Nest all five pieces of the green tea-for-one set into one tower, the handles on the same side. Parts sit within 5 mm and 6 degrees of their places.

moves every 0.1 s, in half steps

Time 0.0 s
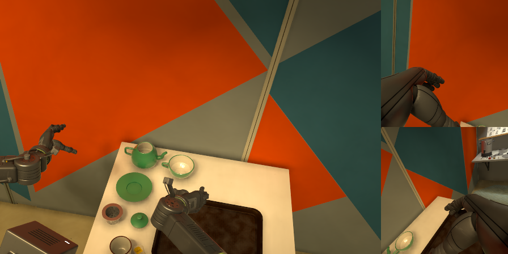C544 R524748437482560578598509515080t513490603i518589604m503590605r489590602l476588586e549715336 L427739473561555557553526419081t513510603i518411604m503411605r489410602l476412586e341721407

R500498498 L500498498
R500494498 L500494498
R500484498e500486502 L500484498e500486502
R500470498e500470502 L500470498e500470502
R500452498e500454502 L500452498e500454500
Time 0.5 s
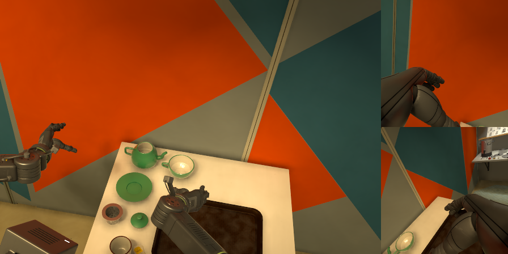C544 R524746437482560578598510515080t513490603i518589604m503590605r489590602l476588586e549713336 L427737473561555557553526419081t513510603i518411604m503411605r489410602l476412586e341719407

R499440496e498446500 L497438497e500446500
R499432496e498440499 L497432497e501442498
R500436498e498440500 L499436496e500442500
R498438499e498442500 L500438498e502442500
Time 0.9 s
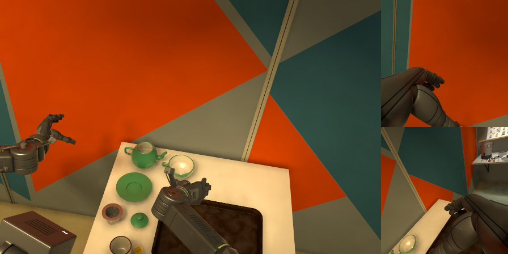C544 R524736437482560578598509515080t513490603i518589604m503590605r489590602l476588586e549704336 L427727473561555557553526419081t513510603i518411604m503411605r489410602l476412586e341710407

R498446499e499446502 L500446498e502446501
R500448498e500448502 L500448498e500448502
R500446498e500446502 L500448498e500448502
R500444498e500446502 L500446498e500446502
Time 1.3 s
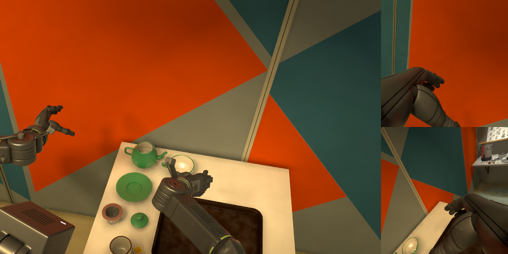C544 R524727437482560578598510515080t513490603i518589604m503590605r489590602l476588586e549695336 L427718473561555557553526419081t513510603i518411604m503411605r489410602l476412586e341701407

R500444498e500446502 L500444498e500446502
R500444498e500446502 L500444498e500446502
R500450498e500446502 L500450498e500446502
R499462496e503452503 L500460498e500452502
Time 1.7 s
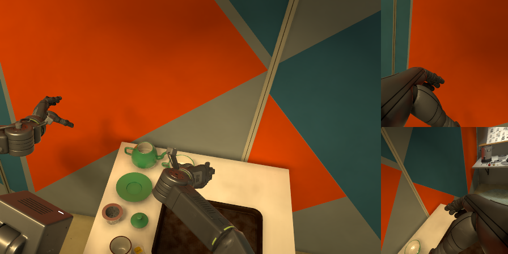C544 R524718437482560578598510515080t513490603i518589604m503590605r489590602l476588586e549686336 L427709473561555557553526419081t513510603i518411604m503411605r489410602l476412586e341692407

R499478496
hold
hold
hold
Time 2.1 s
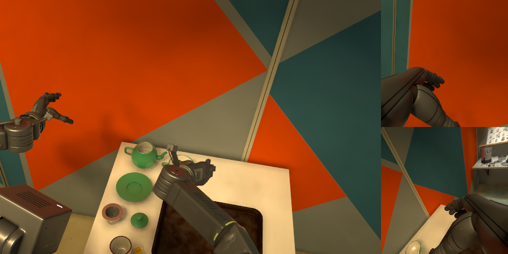C544 R524715437482560578598510515080t513490603i518589604m503590605r489590602l476588586e549682336 L427706473561555557553526419081t513510603i518411604m503411605r489410602l476412586e341688408

hold
B502504494
B505510482
R496498501 B509517469
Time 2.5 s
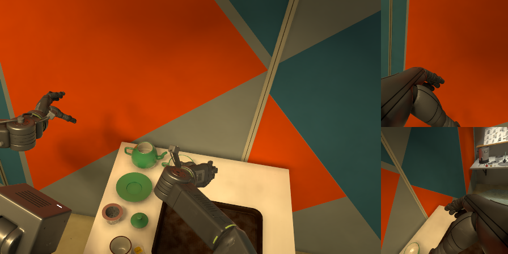C544 R526715435485560579599510512080t513490603i518589604m503590605r489590602l476588586e547682335 L431706475563555555550526417081t513510603i518411604m503411605r489410602l476412586e341688411

B513524458
B517530448
L494500501 B520535438
B522538431
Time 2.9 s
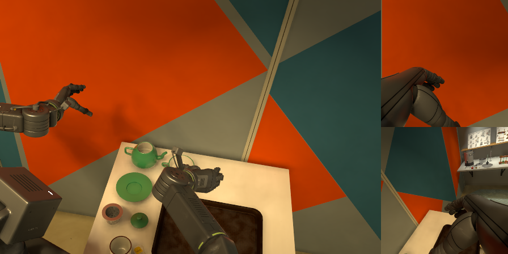C544 R532715431498560580599510496080t513490603i518589604m503590605r489590602l476588586e537682328 L444706485571555544536526410081t513510603i518411604m503411605r489410602l476412586e345688434

B524541426
B525543423
B525543422
B525542423
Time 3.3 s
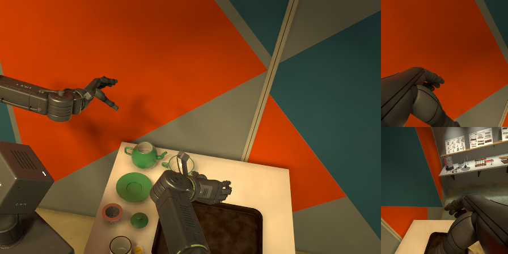C544 R538715422516560578596509473080t513490603i518589604m503590605r489590602l476588586e521682320 L465706495579555527515526404081t513510603i518411604m503411605r489410602l476412586e357688467

B524540427
B522538432
B519533440
B515528450
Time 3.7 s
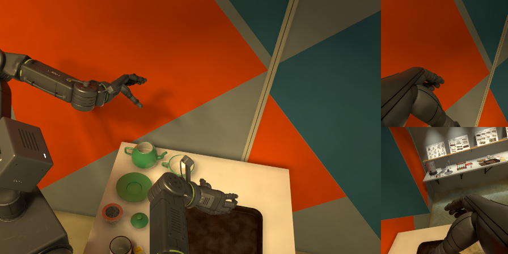C544 R542715414531560574589509455080t513490603i518589604m503590605r489590602l476588586e505682317 L484706499583555511496526403081t513510603i518411604m503411605r489410602l476412586e374688493

B512522461
B508516472
B504509485
hold
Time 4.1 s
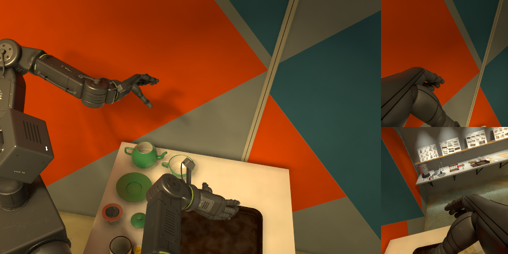C544 R543715410536560571585509449080t513490603i518589604m503590605r489590602l476588586e498682316 L492706500583555505489526404081t513510603i518411604m503411605r489410602l476412586e383688504

hold
hold
hold
hold
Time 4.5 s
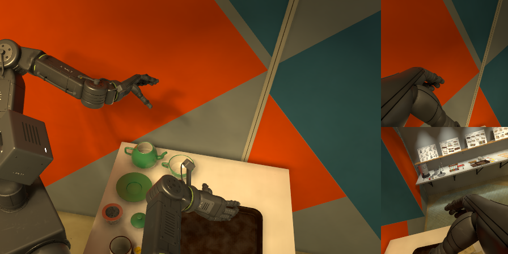C544 R543715410536560572586510449080t513490603i518589604m503590605r489590602l476588586e498682316 L491706499583555505489526404081t513510603i518411604m503411605r489410602l476412586e383688504

hold
hold
hold
L502512500502500501500t500498501i500502501m500503500r500503500l500502501
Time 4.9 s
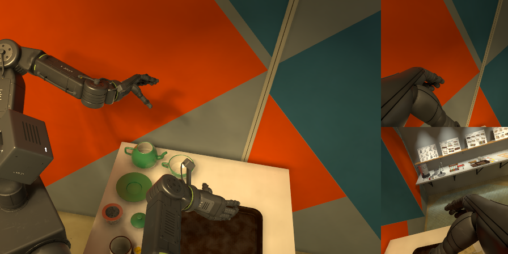C544 R543715410536560572586510449080t513490603i518589604m503590605r489590602l476588586e498682316 L491706499583555505489526404081t513510603i518411604m503411605r489410602l476412586e383688504

L507530504503500503500t500492501i500508501m500508500r500508500l500506503
L515562511506502509500t500489501i500512501m500512500r500512500l500508504
L520588516509502512500t500488500i500512500m500512500r500512500e536536522
L525610521511502514500t500489500i500511500m500512500r500512500l500506503e547542524
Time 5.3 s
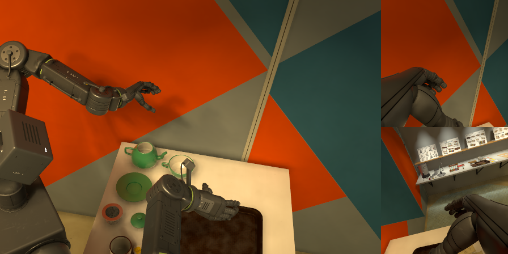C544 R543715410536560572586510449080t513490603i518589604m503590605r489590602l476588586e498682316 L494717501580559507487529405060t513497605i518425605m503424605r490424602l476420590e386690506

L530624522514502515500t500488500i500511500m500512500r500512500l500510502e553552526
L530630524514504517500t500494500i500503500m500502500r500506500l500509501e557558526
L532634523514504517500t501481497i500509499m500504499r500505500l500508500e559568525
L530634524514502517500t500497500i500503500m500504500l500502500e560570521
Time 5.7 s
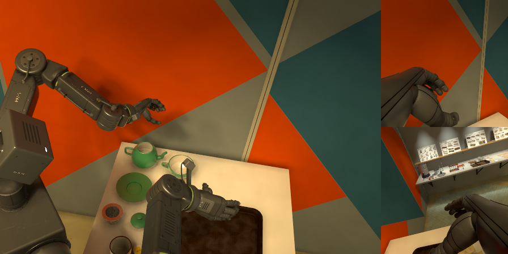C544 R543715410536560572586509449080t513490603i518589604m503590605r489590602l476588586e498682316 L500739506574566510482535408035t513482604i518435605m503432605r490434602l477432592e395699510

L532636523516502517500t500491499i500507500m500505500l500502500e560576519
L532634523516502517500t499505501i500499500m500502500e562576512
L532634523514504517500e558582509
L532636523514502517500e555584506
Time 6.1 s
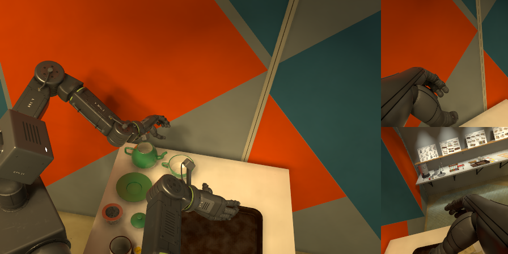C544 R543715410536560572586510449080t513490603i518589604m503590605r489590602l476588586e498682316 L505762510568572515477540411036t512484604i518436605m503435605r490435602l477433592e405712513

L532636523514502517500e555588499
L532636523514502517500e556586493
L533636525514504517500
L533634525516504517500
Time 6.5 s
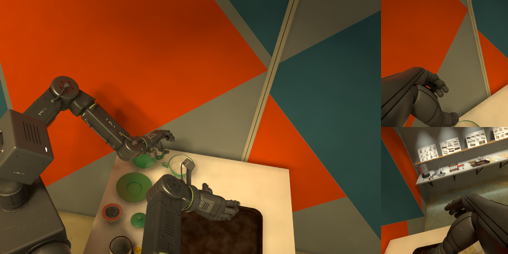C544 R543715410536560572586510449080t513490603i518589604m503590605r489590602l476588586e498682316 L511785515560577520471545415037t512485604i518435605m503435605r490435602l477433592e414726512

L533634525516502517500e554588475
L532634523516502517500e554586469
L532632523514502517500e558584460
L530626522514502517500e555586454
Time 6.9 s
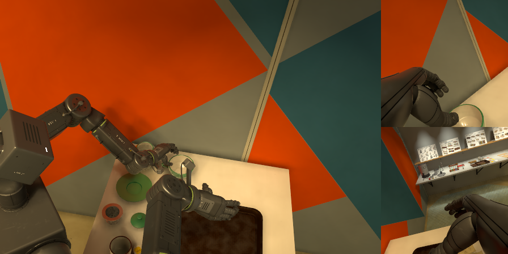C544 R543715410536560572586510449080t513490603i518589604m503590605r489590602l476588586e498682316 L516808519552581526465549420038t512486604i518435605m503435605r490435602l477433592e424740508

L527614520514502515500e544586453
L520592516511502512500
L515564511
L508534506503500505500
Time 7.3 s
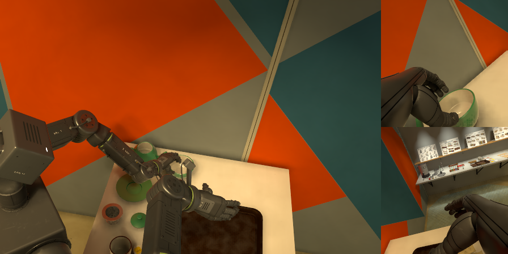C544 R543715410536560572586510449080t513490603i518589604m503590605r489590602l476588586e498682316 L520823522547583530461550423038t512486604i518435605m503435605r490435602l477433592e430752501

L503514503
L500502502
hold
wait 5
L496496499
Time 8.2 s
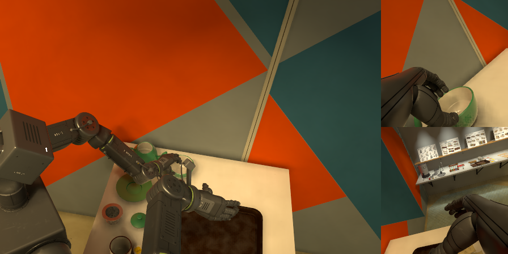C544 R543715410536560572586510449080t513490603i518589604m503590605r489590602l476588586e498682316 L520824522546583531461550423038t512486604i518435605m503435605r490435602l477433592e431754500

hold
hold
L498498500
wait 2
L500510498
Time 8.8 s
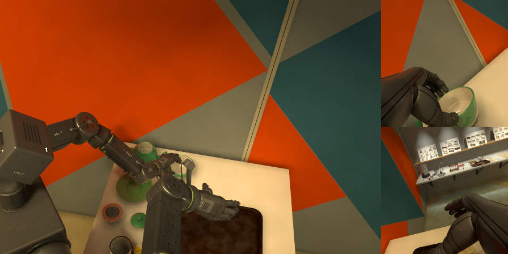C544 R543715410536560572586510449080t513490603i518589604m503590605r489590602l476588586e498682316 L520824522546583531461550423038t512486604i518435605m503435605r490435602l477433592e431753500

L500524498501500498500
L500544498
L501556496t500497500i500502500m500502500r500503500l500504500
L499554496t500495500i500505500m500504500r500505500l500506500
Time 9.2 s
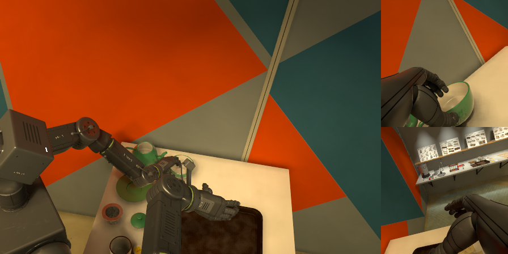C544 R543715410536560572586510449080t513490603i518589604m503590605r489590602l476588586e498682316 L520830522547583531461551423037t512485605i518436605m503436605r490436602l477434592e432758497

L499544496m500504500r500505500l500506500
L497526497t500496500i500505500m500504500r500505500l500506500
Lt500496500i500504500m500504500r500505500l500502500
Lt500496500i500505500m500504500r500505500l500499500
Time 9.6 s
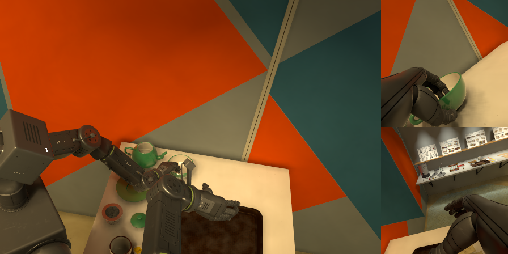C544 R543715410536560572586510449080t513490603i518589604m503590605r489590602l476588586e498682316 L520836522547583531461551423025t512480605i518442605m503441605r490442602l477441592e433763494

Lt500496500i500505500m500504500r500505500
Lt500496500i500505500m500504500r500505500
Lt500496500i500505500m500504500r500505500
Lt500495500i500505500m500504500r500505500
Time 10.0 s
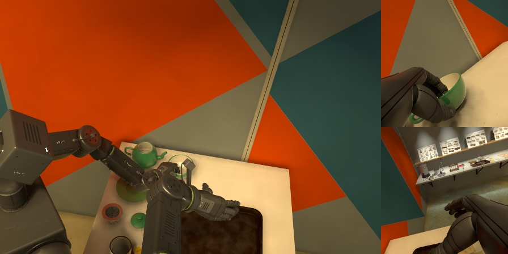C544 R543715410536560572586510449080t513490603i518589604m503590605r489590602l476588586e498682316 L520836522547583531461551423015t512475605i518448605m503446605r490449602l477438592e433763493

Lt500495500i500505500m500504500r500505500
Lt500495500i500505500m500504500r500505500
Lt500495500i500505500m500504500r500506500
Li500505500m500504500r500501499
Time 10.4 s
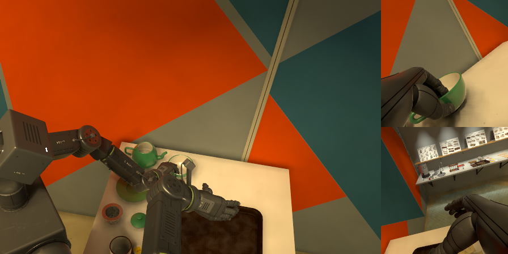C544 R543715410536560572586510449080t513490603i518589604m503590605r489590602l476588586e498682316 L520836522547583531461551423005t513470605i518453606m504451605r489454603l477438592e433763493

Lt500500499i500500499m500505500r500500499
Li500500499m500505500
Lt500496499i500502499m500501500
L498492500t502481493i499512496m500502498r500502499l500501500e504492501
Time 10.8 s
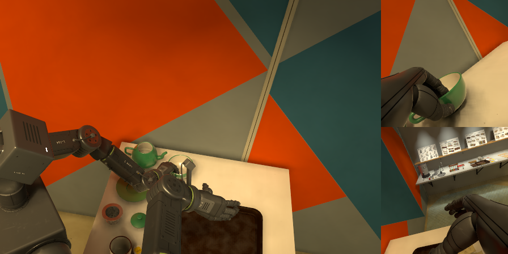C544 R543715410536560572586510449080t513490603i518589604m503590605r489590602l476588586e498682316 L520836522547583531461551423003t513471605i518453606m503456605r489453602l477438592e433763493

L498480500t504468485i498520492m500506496r501504498l500502500e502482508
L496456499t506462477i498524488m501509495r501506498l500503500e495466522
L494430499e486450536
L486406493500502500500t505463477m500507496l500503500e475436549
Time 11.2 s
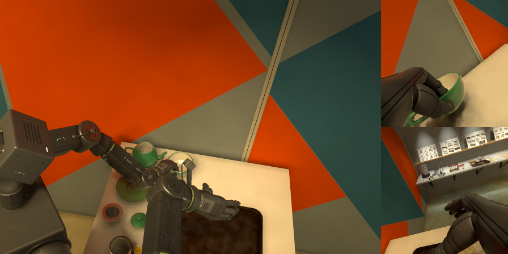C544 R543715410536560572586510449080t513490603i518589604m503590605r489590602l476588586e498682316 L520830522547583531461551423000t514467604i517455606m505457604r490456602l477441592e432758497

L473392488500504502500t504463477i498524487e462426556
L453396476l500502500e448424558
L430416465499506504500e437436554
L411448453499506504500l500502500e434458544
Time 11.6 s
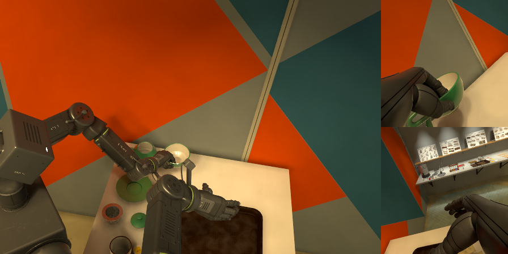C544 R543715410536560572586510449080t513490603i518589604m503590605r489590602l476588586e498682316 L514814518546584530459550424000t514467604i518455606m502457604r490456602l477443592e425746506

L397482446499508504500e436482534
L390512444501508504500e428508527
L390534442499508504500t503464477l500502500e428536517
L390546444499508506500e422552510
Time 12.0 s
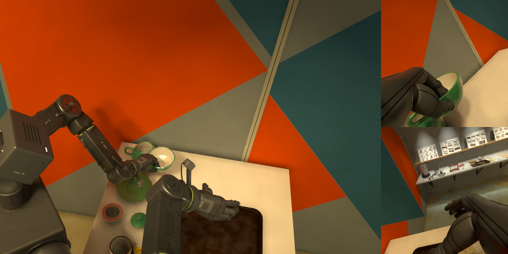C544 R543715410536560572586510449080t513490603i518589604m503590605r489590602l476588586e498682316 L497814509545585528454548426000t514467604i518455606m502457604r490456602l477445592e413746511

L392550443499508506500e419558505
L395550447t502464477r500504498l500502500e418562499
L402546449501506504500e420560492
L418538458e430552490
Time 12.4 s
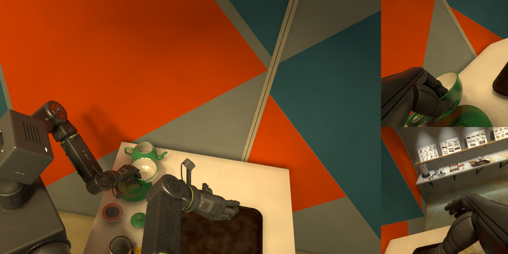C544 R543715410536560572586510449080t513490603i518589604m503590605r489590602l476588586e498682316 L480823500543586525450547427000t514467604i518455606m502457604r489456601l477446592e399755511

L439528467500504502500e444540489
L460518479i498525486l501502500e461528491
hold
hold
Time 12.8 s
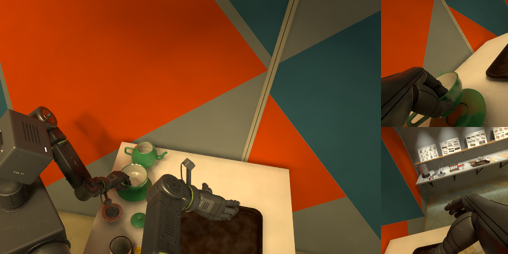C544 R543715410536560572586510449080t513490603i518589604m503590605r489590602l476588586e498682316 L472827495543587525448546428000t514467604i517455606m502457604r489457601l477447592e391761510

hold
L498498499502502500500
hold
Lt501464477r501503499l500502499
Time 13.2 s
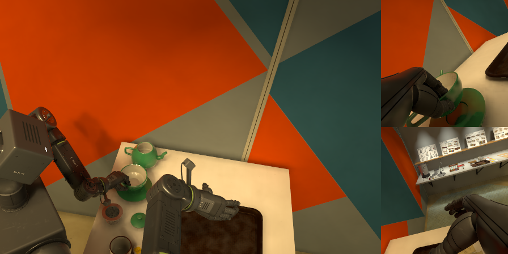C544 R543715410536560572586510449080t513490603i518589604m503590605r489590602l476588586e498682316 L471827495543587525448546428000t514467604i517455606m502457604r489457601l477447592e391761509

L500498500500500500500
L502506500498500500500
L504514499494500501500
L504526499492500502500t500464478l499500500
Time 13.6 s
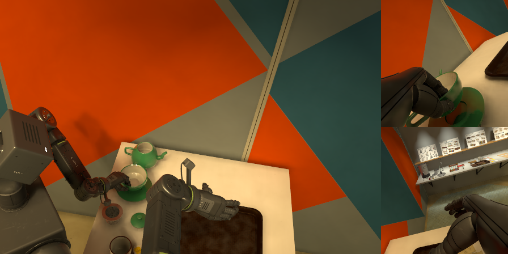C544 R543715410536560572586510449080t513490603i518589604m503590605r489590602l476588586e498682316 L472828495543587523447545428000t514467604i517454606m502457604r490457601l477448591e391761509

L504530501493502504500
L502530500
L498526500t500472485i499520490m501505497
L498516499498500500500t499490496i500507497m501502499r500501500
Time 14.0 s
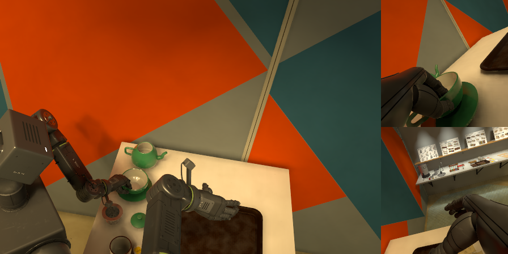C544 R543715410536560572586510449080t513490603i518589604m503590605r489590602l476588586e498682316 L473833495541589520446541427000t514467604i517454606m502457604r490457602l477447591e392763509

Lt500501500i500499500m500499500r500499500l500499500
Lt500501500i500499500r500498500
Lt500501500i500498500m499498500r500497500l500497500
Lt500501500i500498500m500497500r500497500l500497500
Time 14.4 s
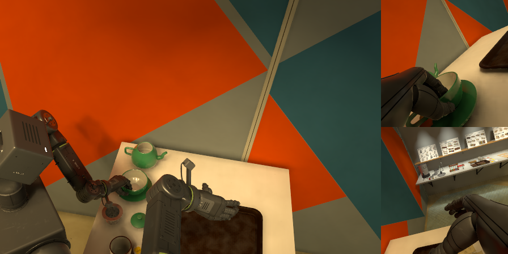C544 R543715410536560572586510449080t513490603i518589604m503590605r489590602l476588586e498682316 L473834495541589519446541426004t514470605i517452606m502455604r490454602l477445591e392763508

Lt500505499i500494499m500494500r500494500l500494500
Lt499510500i500490499m500489501r500492500l500490500
Lt499513500i500487499m500486501r500487500l500487500
Li500491500m501489501r500488501l500491500
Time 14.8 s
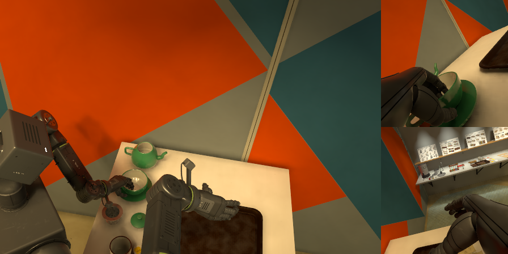C544 R543715410536560572586510449080t513490603i518589604m503590605r489590602l476588586e498682316 L473834495541589519446541426027t513481604i517440605m502442605r490443602l477433592e392763508

Ll500497500
Lm501497500r500497500l500502500
Ll500504500
hold
Ll500502500
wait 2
L498486500
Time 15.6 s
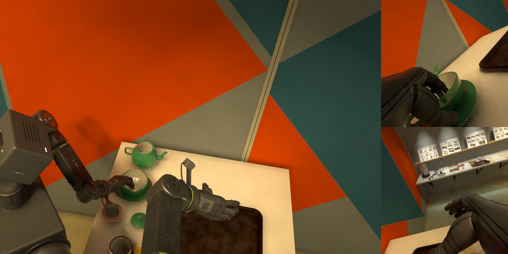C544 R543715410536560572586510449080t513490603i518589604m503590605r489590602l476588586e498682316 L473834495541589519446541426034t513484604i517438605m504438605r490438602l477435591e392763508

L500470502
L502446508
L506430517502500500500t500497500i500503500m500502500r500502500l500503500e486460518
L512430542503500497500t500495500i500502500m500501500e482454519
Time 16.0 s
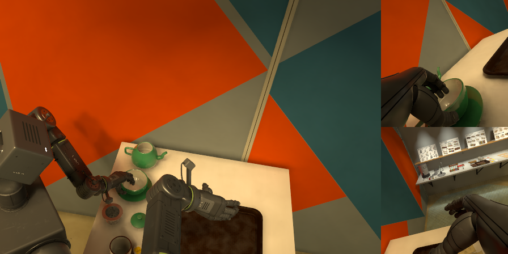C544 R543715410536560572586510449080t513490603i518589604m503590605r489590602l476588586e498682316 L473827497541589520446541426033t513483604i517438605m504438605r490438602l477436591e390760510

L520442569t501485497i500507499m500504499e482452519
L527458596505500495500t500498500i500502500m500501500e483460514
L531466614507502494500t500503500i500499500e484464512
L532470626507502494500t499507501e488470509
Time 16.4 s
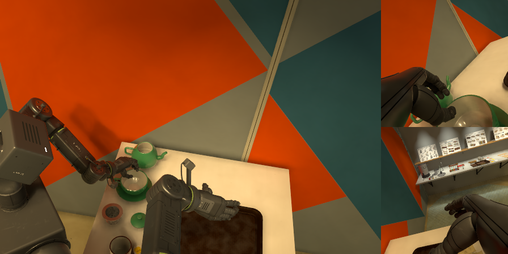C544 R543715410536560572586510449080t513490603i518589604m503590605r489590602l476588586e498682316 L477819511543588522447544428024t513477604i517442605m504440605r490440602l477438591e387753513

L534470628507502494500e494474508
L534472628506502492500e501480506
L534472626506500492500
L533474622507500494500
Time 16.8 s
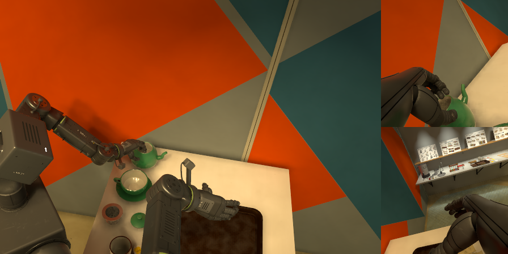C544 R543715410536560572586510449080t513490603i518589604m503590605r489590602l476588586e498682316 L483815532546585524448548430028t512481604i517440605m504440605r490440602l477438591e387749514

L529476612507500494500
L524484591507500494500
L516498566
L509514539503500497500
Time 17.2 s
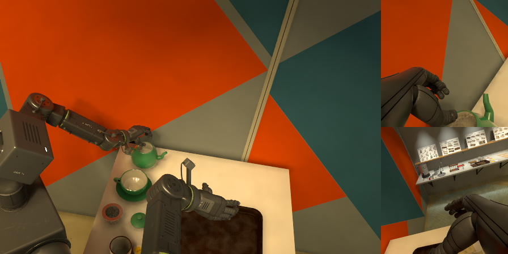C544 R543715410536560572586509449080t513490603i518589604m503590605r489590602l476588586e498682316 L487812549549583527449552432028t512481604i517440605m504440605r490440602l477438591e390749514

L504526518503500497500
L501522504
hold
hold
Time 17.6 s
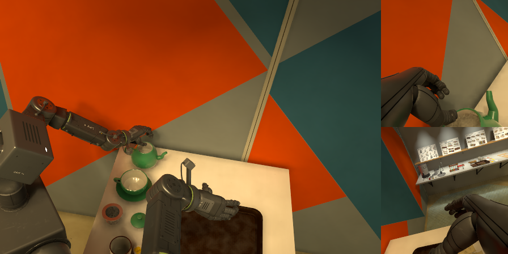C544 R543715410536560572586510449080t513490603i518589604m503590605r489590602l476588586e498682316 L488816551550582528449553432028t512481604i517440605m504440605r490440602l477438591e391752513

hold
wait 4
L499500496
hold
hold
